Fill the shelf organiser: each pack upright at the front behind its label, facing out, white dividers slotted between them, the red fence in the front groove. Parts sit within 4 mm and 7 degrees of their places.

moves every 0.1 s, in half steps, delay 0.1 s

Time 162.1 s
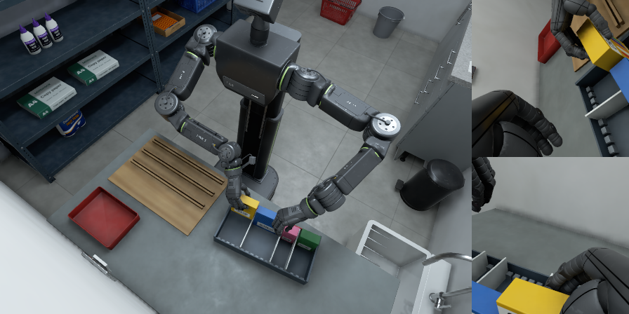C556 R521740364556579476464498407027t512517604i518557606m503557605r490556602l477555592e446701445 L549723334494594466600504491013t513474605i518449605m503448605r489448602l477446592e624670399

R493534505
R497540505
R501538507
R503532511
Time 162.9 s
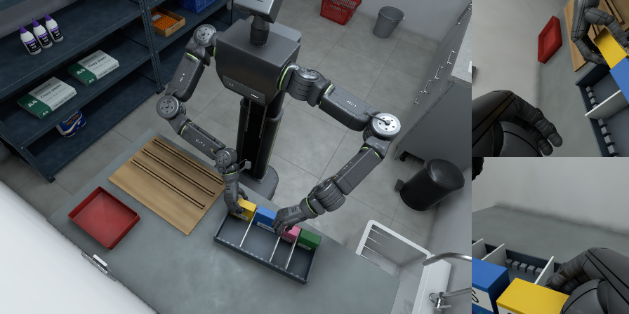C556 R521750366559577475464498407027t512517604i518557606m503557605r490556602l477555592e446708449 L549723334494594466600504491013t513474605i518449605m503448605r489448602l477446592e624669399

R498500504
hold
hold
Rt500509499i499496499m500499500r500498499l500499500
Rt500499500i500499500m500499500r500499500l499500500
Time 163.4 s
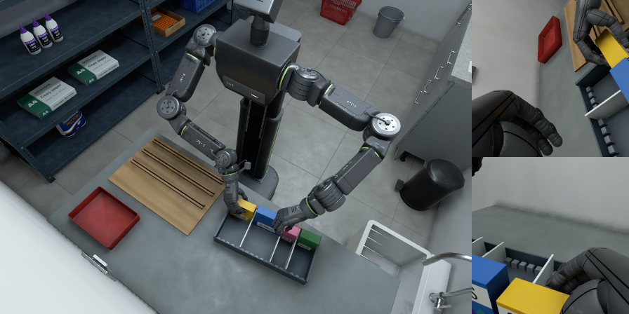C556 R520751366559577475464498407027t512518604i518557606m503557605r490556602l477555592e446709449 L549723334494594466600504491013t513474605i518449605m503448605r489448602l477446592e624669399

Ri500501500m500501500r500501500l500501500
Rt500499500i501502500m500502500r500502500l500502500
Rt500499500i500503500m500503500r500503500l500503500
Rt500498500i500503500m500503500r500503500l500504500
Rt500493500i500509500m500508500r500510500l500511500
Rt500495500i500507500
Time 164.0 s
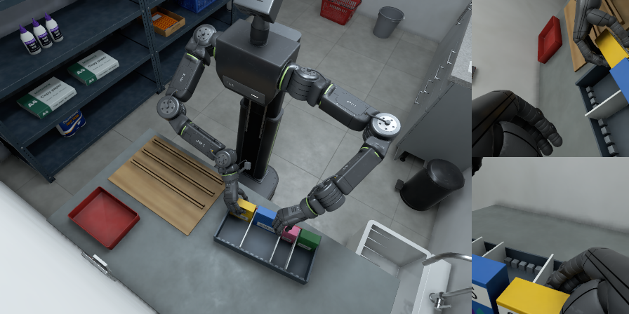C556 R520751366559577475464498407034t513514605i518561606m503561605r489560602l477559592e446709449 L549723334494594466600504491013t513474605i518449605m503448605r489448602l477446592e624669399

Rt500497500l500508500
Rl500504500
Rt500501500
hold
R501492503
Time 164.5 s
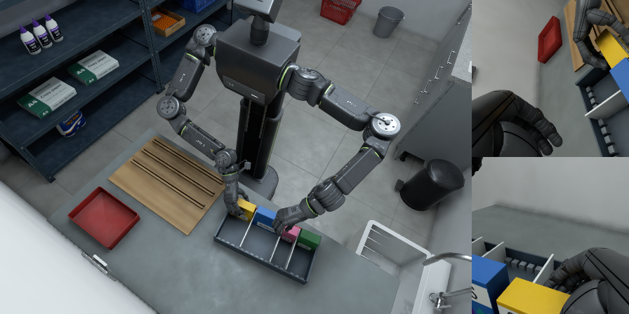C556 R520751366559577475464498407044t513511605i518567606m503567605r489568602l477569592e446709449 L549723334494594466600504491013t513474605i518449605m503448605r489448602l477446592e624669399

R501478503
R501456503e492476489
R498436504e485464485
R496414507e480452482
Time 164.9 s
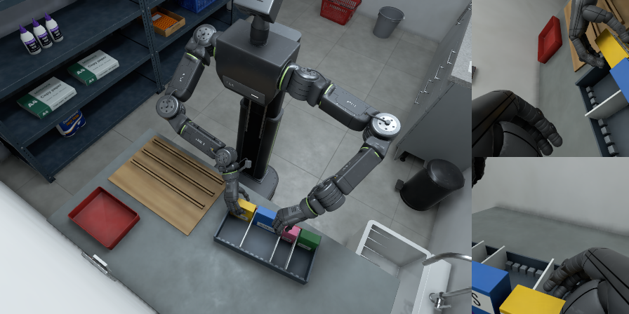C556 R521747366559577475463498407044t513511605i518567606m503567605r489568602l477569592e446708448 L549723334494594466600504491013t513474605i518449605m503448605r489448602l477446592e624669399

R496394512e474444484
R494382524e470440489
R490378540e463440496
R483392557e456446506
